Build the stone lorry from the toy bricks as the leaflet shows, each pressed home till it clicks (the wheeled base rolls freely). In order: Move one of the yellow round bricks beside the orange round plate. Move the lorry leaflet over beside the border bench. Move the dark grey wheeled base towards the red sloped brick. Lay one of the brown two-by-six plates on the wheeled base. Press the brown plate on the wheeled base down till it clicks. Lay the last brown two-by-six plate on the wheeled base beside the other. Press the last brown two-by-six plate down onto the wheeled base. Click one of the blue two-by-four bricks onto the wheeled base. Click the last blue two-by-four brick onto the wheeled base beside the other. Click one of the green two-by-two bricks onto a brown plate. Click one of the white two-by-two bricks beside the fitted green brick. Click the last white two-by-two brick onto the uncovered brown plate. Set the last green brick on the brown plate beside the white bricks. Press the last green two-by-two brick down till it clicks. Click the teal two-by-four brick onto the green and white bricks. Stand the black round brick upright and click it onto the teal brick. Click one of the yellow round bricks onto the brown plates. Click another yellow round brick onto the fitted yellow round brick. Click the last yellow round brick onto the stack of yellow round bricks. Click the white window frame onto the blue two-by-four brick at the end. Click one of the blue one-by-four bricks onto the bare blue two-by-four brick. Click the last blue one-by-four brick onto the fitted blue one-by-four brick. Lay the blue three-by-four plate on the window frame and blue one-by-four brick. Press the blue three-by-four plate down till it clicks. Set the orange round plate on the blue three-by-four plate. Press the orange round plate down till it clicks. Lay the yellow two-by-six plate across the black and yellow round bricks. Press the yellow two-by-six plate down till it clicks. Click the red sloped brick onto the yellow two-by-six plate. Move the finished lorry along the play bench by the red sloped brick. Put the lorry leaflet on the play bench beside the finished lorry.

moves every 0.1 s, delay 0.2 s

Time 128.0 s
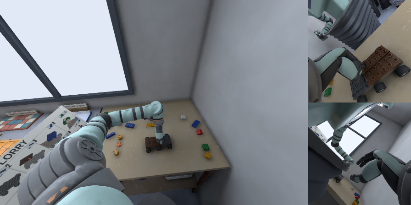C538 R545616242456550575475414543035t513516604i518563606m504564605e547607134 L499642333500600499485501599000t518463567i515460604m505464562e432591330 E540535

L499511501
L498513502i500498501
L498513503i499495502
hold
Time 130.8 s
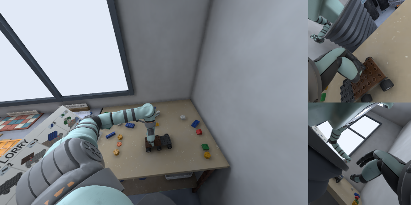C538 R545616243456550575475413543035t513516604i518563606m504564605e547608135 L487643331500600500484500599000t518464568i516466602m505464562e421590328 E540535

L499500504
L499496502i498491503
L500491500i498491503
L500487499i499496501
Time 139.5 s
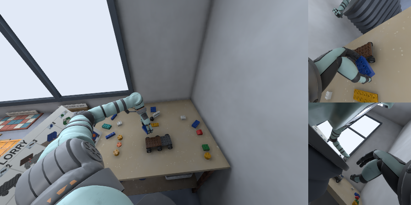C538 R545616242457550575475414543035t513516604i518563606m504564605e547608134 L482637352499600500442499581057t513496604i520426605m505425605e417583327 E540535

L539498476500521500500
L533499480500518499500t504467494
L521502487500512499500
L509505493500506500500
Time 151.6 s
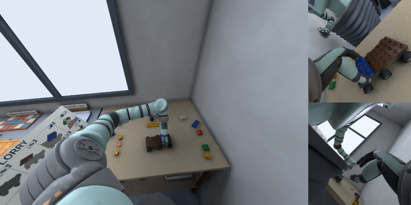C538 R545616242456550575475414543035t513516604i518563606m504564605e547608134 L507642338501600499485501599058t512496605i520425605m505425605e441591333 E540535

L500500499t501469495i499516499m499515498
L500503499t501468495i499517499m499516498
L500505499
L499507499t502468495
L499510499
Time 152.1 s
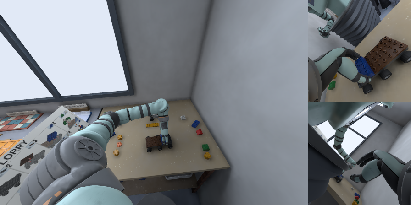C538 R545616242456550575475414543035t513516604i518563606m504564605e547608134 L507642339501600499485501599057t512496604i520426605m505426605e441591333 E540535

hold
hold
hold
hold
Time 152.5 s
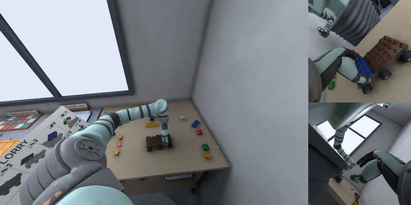C538 R545616242456550575475413543035t513516604i518563606m504564605e547608134 L507643339502600499485501599057t512497604i520426605m505426605e441592333 E540535

hold
L499509500
L499510500
hold
hold
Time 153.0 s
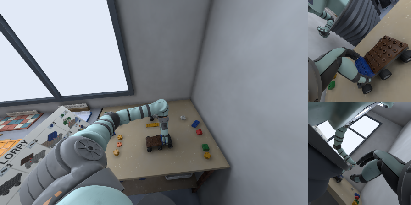C538 R545616242456550575475413543035t513516604i518563606m504564605e547608134 L507643339502600499485501599057t512496604i520426605m505426605e442592333 E540535

hold
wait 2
L499504499500500500500t501483499i500508500m500508499e500506497
L500499499t500499500i500501500m500501500
L500499499t500501500i500499500m500499500
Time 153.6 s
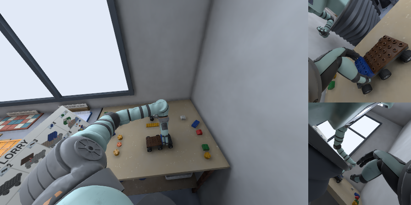C538 R545616242456550575475413543035t513516604i518563606m504564605e547608134 L507643339502600499485501599057t512497604i520426605m505426605e442592333 E540535

Lt500501500i500498500m500498500
Lt500501500i500498500m500498500
Lt500502500i500497500m500497500
Lt500506500i500493500m500493500
Lt501504500i500494500m500495500
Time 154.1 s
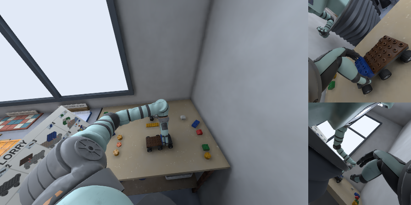C538 R545616242456550575475414543035t513516604i518563606m504564605e547607133 L507643338502600499485501599063t512500604i520424605m505424605e441592332 E540535

Li500497500
hold
hold
L500493499
L501487500500498500500
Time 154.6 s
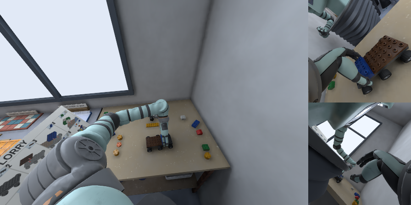C538 R545616242456550575475414543035t513516604i518563606m504564605e547607133 L507643338502600499485501599073t513504604i520418605m505418605e441593332 E540535

L508484504500491500500
L516484508500483500500
L523489512500476500500
L527495515500472500500
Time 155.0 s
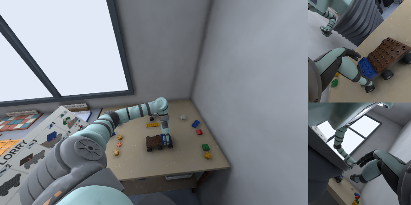C538 R545616242456550575475414543035t513516604i518563606m504564605e547608134 L509639339502600499479501598073t513504604i520418605m505418605e441591333 E540535

L528498515500471500500
L528498515501470500500
L529499515501470500500
L528499516501470499500m501499500
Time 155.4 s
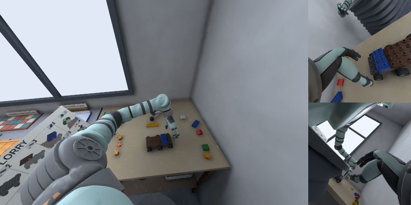C538 R545616242456550575475414543035t513516604i518563606m504564605e547608133 L520636345501600499443501582073t513504604i520418605m505418605e445591333 E540535

L529500515501470499500
L529501515501470500500
L528502515501470500500e514507497
L528502516501470499500e516507496
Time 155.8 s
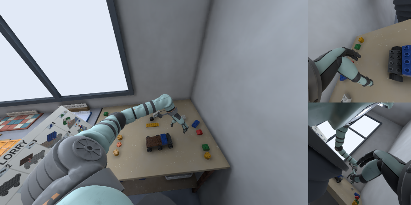C538 R545616242456550575475414543035t513516604i518563606m504564605e547607133 L533637352501600500413501549073t513504604i520418605m505418605e449593333 E540535

L529503515501470499500e518506497
L529504515501470500500
L529505515501470500500
L529506516501469499500
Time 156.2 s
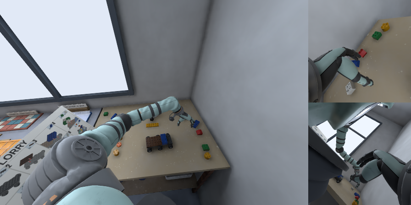C538 R545616242456550575475414543035t513516604i518563606m504564605e547607133 L545638360500600500400500505073t513504604i520418605m506418605e457595332 E540535

L528506515501470499500
L528506515501471500500
L526506514501472500500
L523505512501475500500
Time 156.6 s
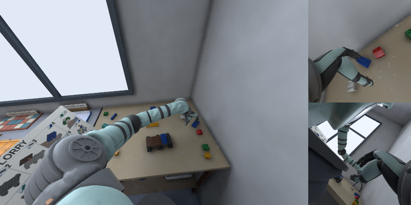C539 R545616242456550575475414543035t513516604i518563606m504564605e547607133 L556641366500600500406500466073t513504604i520418605m506418605e469596330 E540535

L516503508501483500500
L509501504501490500500
L503499502501495500500
L500499500
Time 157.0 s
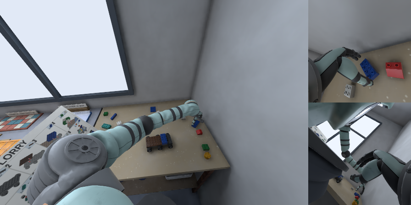C539 R545616242456550575475414543035t513516604i518563606m504564605e547607133 L567644372500600499426499433073t513504604i520418605m506418605e483594326 E540535

hold
hold
hold
hold
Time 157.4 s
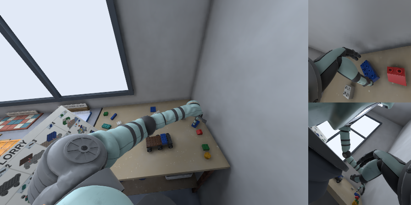C539 R545616242456550575475413543035t513516604i518563606m504564605e547607133 L569644373500600500430500428073t513504604i520418605m506418605e485594326 E540535

L497500499
L495502498500501500500
L496508498
L498513498
L499511499
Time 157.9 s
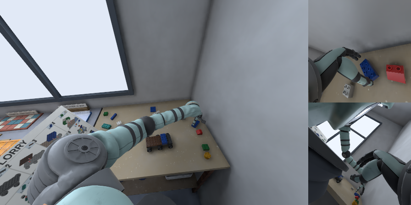C539 R545616242456550575475413543035t513516604i518563606m504564605e547607133 L568645372500600500430500429073t513504604i520418605m506418605e484595326 E540535

L499507499
L499503499
hold
hold
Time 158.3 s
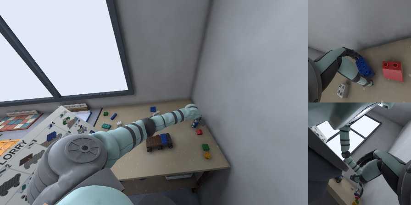C539 R545616242456550575475413543035t513516604i518563606m504564605e547607133 L568650372500600500430500429073t513504604i520418605m506418605e485596324 E540535

Lt500496500i500503500m500503500
Lt500493500i500506500m500506500
hold
Lt500494500i500506500m500505500
Lt500494500i500506500m500505500
Lt500499500i500501500m500502500
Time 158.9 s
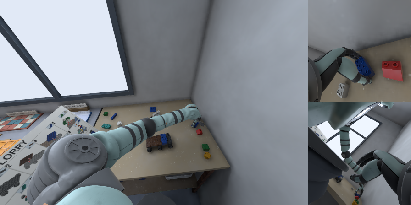C539 R545616242456550575475413543035t513516604i518563606m504564605e547607133 L568650372500600500430500429065t513499604i520422605m506422605e485596324 E540535

Lt500492500i500503500m500502500
Lt500485500i499506500m500505500
Lt501480499i499509500m499508499
hold
Lt501481499i500510500m500509499
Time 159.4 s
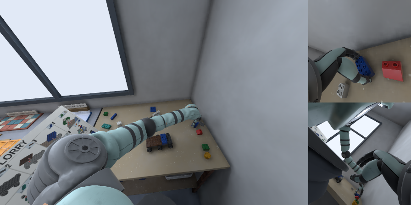C539 R545616242456550575475413543035t513516604i518563606m504564605e547607133 L568650372500600500430500429059t513497604i520425605m506424605e485596324 E540535

hold
hold
L499492500
L498486499500502500500
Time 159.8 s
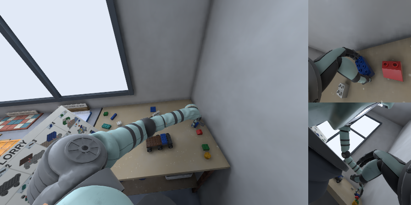C539 R545616242456550575475413543035t513516604i518563606m504564605e547607133 L568650372500600500430500429058t513496604i520425605m506424605e485596324 E540535

L492482495500509500500
L485480491500516500500
L479483487500523500500
L475488486500528500500
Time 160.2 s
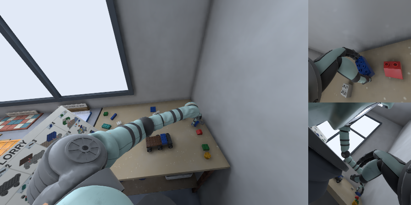C539 R545616242456550575475413543035t513516604i518563606m504564605e546607133 L566646371500600500426500433058t513496604i520425605m506424605e481596326 E540535

L474490485499530500500
L474490484499531500500
L474491484499531500500
L474492484499530500500
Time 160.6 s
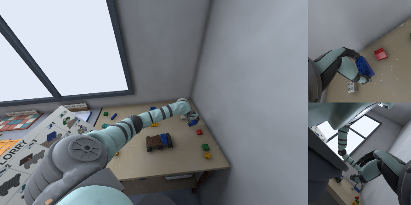C539 R545616242456550575475413543035t513516604i518563606m504564605e547607133 L557640365500600501406500467058t513496604i521425605m506424605e468596330 E540535

L475492484499530500500
L475492485499530500500
L474493485499530501500
L474495484500531501500
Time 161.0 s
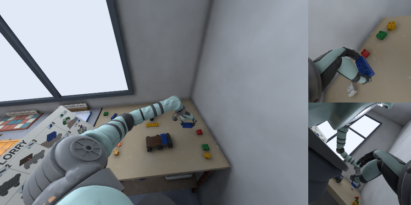C539 R545616242456550575475414543035t513516604i518563606m504564605e547607133 L546637359500600501401500512058t513496604i521425605m506424605e458594332 E540535

L475495484500531500500
L475495484499530500500t502481499i499510500
L475496484499530501500
L474497485499530501500
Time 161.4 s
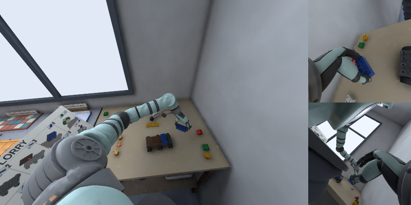C539 R545616242456550575475414543035t513516604i518563606m504564605e547607133 L536635353500600501413500550058t513496604i521425605m506424605e453592333 E540535

L475497484499530501500
L475497484500530500500
L477498486500528500500
L480499488499524501500
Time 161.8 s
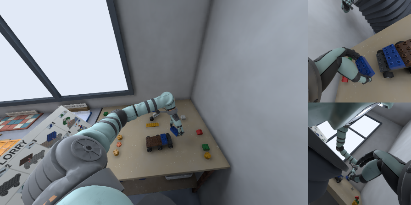C539 R545616242456550575475414543035t513516604i518563606m504564605e547607133 L524634345500600500448500586058t513496604i520425605m506424605e450590335 E540535

L486502491499516501500
L493505495500509501500
L497504497
hold
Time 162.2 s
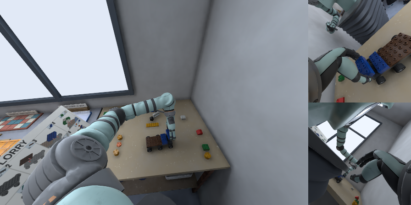C539 R545616242456550575475414543035t513516604i518563606m504564605e547607133 L516634341501600500481500598058t513496604i520425605m506424605e448588336 E540535

hold
hold
hold
L500499499500500499500
L501500498500500498500
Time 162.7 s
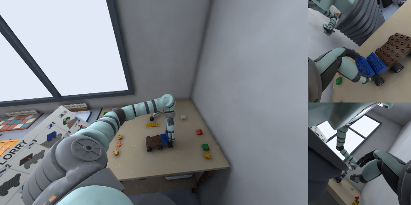C539 R545616242456550575475414543035t513516604i518563606m504564605e547607133 L515636340500600500484500599058t513496604i520425605m506424605e448589335 E540535

L500504498
L499508499500501499500
L499508499
L498507499500500500500
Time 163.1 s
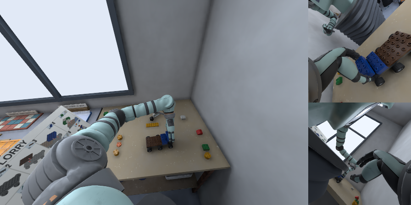C539 R545616242456550575475414543035t513516604i518563606m504564605e547607133 L515637340502600500484500599058t513496604i520425605m506424605e448590335 E540535

L498505499
L499502499
L500501499
L500501499
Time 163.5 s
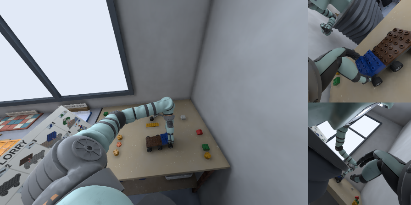C539 R545616242456550575475414543035t513516604i518563606m504564605e547607133 L515641340502600500484500599058t513496604i520425605m506424605e448592334 E540535

hold
hold
hold
hold
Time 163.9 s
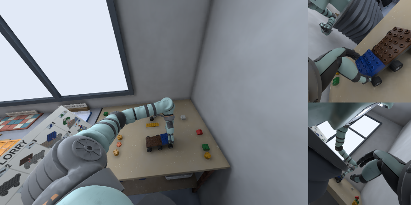C539 R545616242456550575475414543035t513516604i518563606m504564605e547607133 L515641340502600500484500599058t513496604i520425605m506424605e448592333 E540535

hold
L499500499t502473497i499515500m499513499
Lt502468495i498517500m499516498
L500502500t502467494i498518499
L500505500
L499507500
L499509500
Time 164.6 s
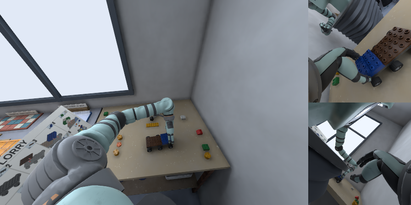C538 R545616242456550575475414543035t513516604i518563606m504564605e547607134 L515642340502600500485500599057t513495604i520425605m506425605e449592333 E540535

L499511500
L498513500
hold
hold
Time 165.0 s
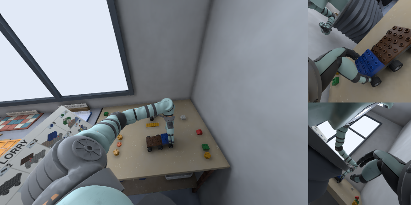C538 R545616242456550575475413543035t513516604i518563606m504564605e547608134 L516643340502600500484500599057t512496604i519426605m505425605e449593334 E540535

hold
hold
hold
L499504500500500500500t501483499i500508500m500508499
L499499499t499500500i500501500m500501500
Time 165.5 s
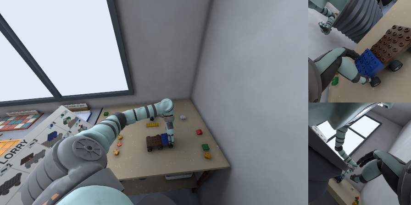C538 R545616242456550575475413543035t513516604i518563606m504564605e547608134 L515643340503600500484500599057t512496604i519426605m505426605e449593334 E540535

Lt500501500i500499500m500499500
L500500500t500501500i500498500m500498500
Lt500501500i500498500m500498500
Lt500502500i500498500m500498500
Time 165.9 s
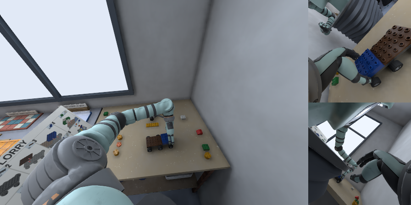C539 R545616242456550575475414543035t513516604i518563606m504564605e547607133 L515643339503600500484500599061t512498604i520424605m505424604e448593333 E540535

Lt500507500i500493500m500493500
Lt501505500i500495500m500494500
L499498499m500497500
hold
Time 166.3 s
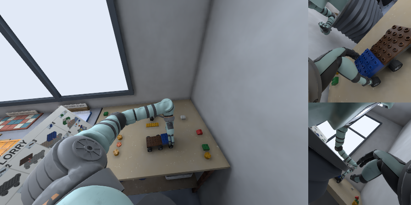C539 R545616242456550575475414543035t513516604i518563606m504564605e547607133 L515643339502600500484500599071t512503604i520419605m505419605e449593333 E540535

Lt500499500
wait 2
Le503509494
Le506519488
L500499499e508523485
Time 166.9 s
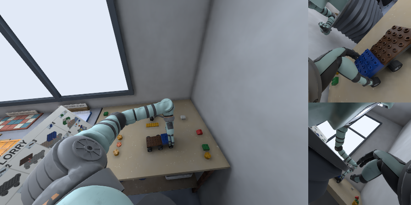C539 R545616242456550575475414543035t513516604i518563606m504564605e547607133 L515643339502600500484500599072t513503604i520418605m505418605e449593333 E540535

Le510522484
Le511520483
Le509514488
hold
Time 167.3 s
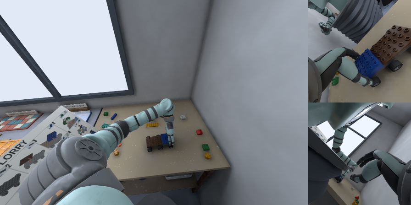C539 R545616242456550575475414543035t513516604i518563606m504564605e547607133 L515643340503600500484501599072t513503604i520418605m505418605e452602327 E540535

hold
hold
L499492499
L498485500500499500500
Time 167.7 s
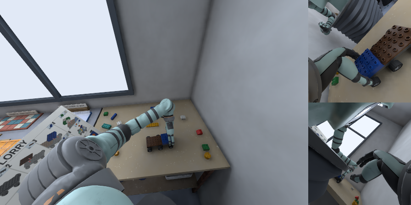C538 R545616242456550575475414543035t513516604i518563606m504564605e547607133 L515643340502600500484500599072t513503604i520418605m505418605e454606324 E540535

L492477503500495500500
L483473507500489500500t500495500i500503500m500504500
L470482514500480500500t500490500i500509500m500509500e467497497
L461494519500473500500t500487500i500513500m500513500e462505487
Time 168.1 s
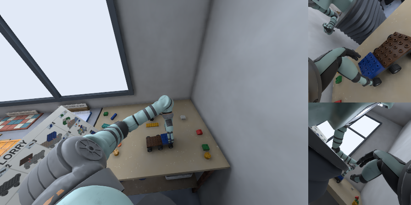C538 R545616242456550575475413543035t513516604i518563606m504564605e547607133 L513636341502600501479500598072t513503604i520418605m505418605e451603326 E540535

L456499521499471500500t500489500i500512500m500512500e460506483
L456499522499470500500t500491500i500503500m500504500
L457499522500470500500t500499500i500501500m500501500
L457499521501471501500t500498500i500502500m500501500
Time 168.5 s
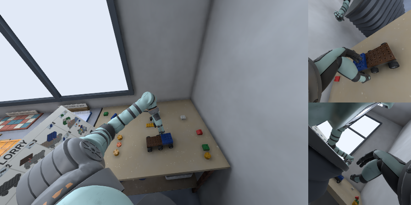C538 R545616242456550575475414543035t513516604i518563606m504564605e547607133 L496633349502600501442501581046t513490604i520432605m505431605e435603323 E540535

L457499521500471501500t501489499i500508500m500507500e474503480
L456499521500470500500t500499500i500502500m500501500e478504479
L457500521500470500500t500495500i500503500m500502500e480503480
L457500521500470501500t499505500i500498500m500499500e483502483
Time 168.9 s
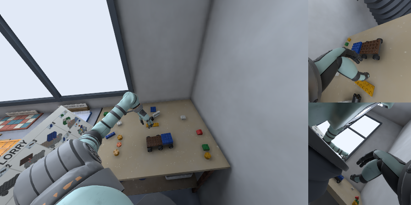C538 R545616242456550575475414543035t513516604i518563606m504564605e547608134 L477633360502600501412501547036t513484604i520435605m505435605e421604314 E540535

L457500521500470501500e486502484
L458501521500471501500e488502486
L458502522500470501500e491502488
L458502522500470501500e493503489
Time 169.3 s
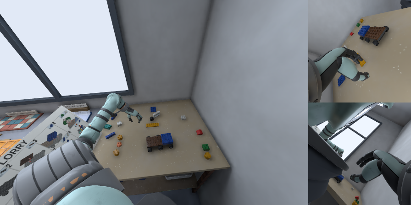C538 R545616242456550575475414543035t513516604i518563606m504564605e547608134 L458634370501600501400501503039t513487604i520434605m505434605e413605306 E540535

L458503521501470501500e496502491
L458505521500470500500e497502493
L458506522500470500500e499501496
L458507522500470501500e500502499
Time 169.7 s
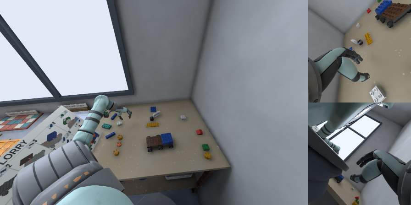C538 R545616242457550575475414543035t513516604i518563606m504564605e548608134 L438636379500600501409501458041t512488604i520434605m505434605e410606302 E540535

L459506522500470501500e501500501
L459506522501470501500e501498504
L459505522501470501500e502496507
L458506522500470501500e503495510
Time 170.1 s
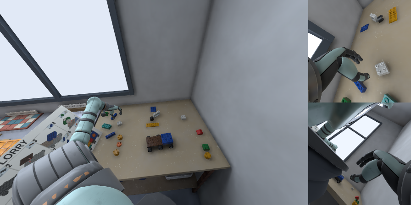C538 R545616242457550575475414543035t513516604i518563606m504564605e548608133 L419639389500600500437500422041t512488604i520434605m505434605e409605301 E540535

L458506522500470501500
L460505522500470501500
L463505520500472501500
L468505518500476501500
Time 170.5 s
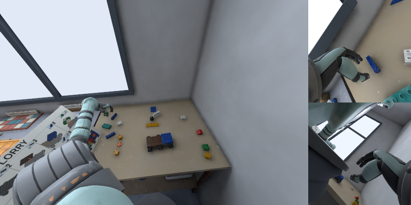C538 R545616242457550575475414543035t513516604i518563606m504564605e548607134 L400642399500600500479500402041t512488604i520434605m505434605e410602306 E540535

L477503513501483501500
L487500508501489501500
L495499503
hold
